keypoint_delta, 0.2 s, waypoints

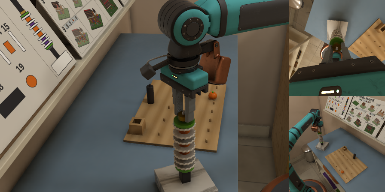R 60 485 709, 0 100 0, -58 0 82, 27. Camera 1564, -4 52 85, 100 7 0

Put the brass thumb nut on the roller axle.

R499501500509501489493501510
